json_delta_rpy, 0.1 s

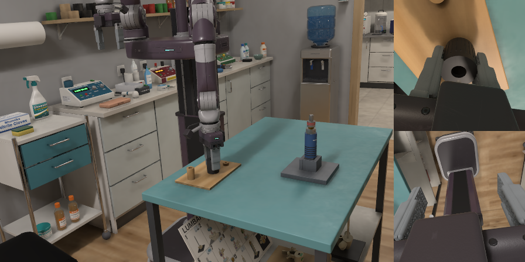R 344 -66 444, 0 0 -100, 0 -100 0, 94. L 394 392 42, -1 0 -100, 57 82 -1, 40. Base. Camera 1405 1013 537, -79 -53 -30, -53 84 -7

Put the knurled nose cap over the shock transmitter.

{"left": {"position": {"x": -0.6, "y": 1.1, "z": 14.1}, "rotation": {"roll": 0.0, "pitch": 0.0, "yaw": 2.8}, "grip": 0.32}}
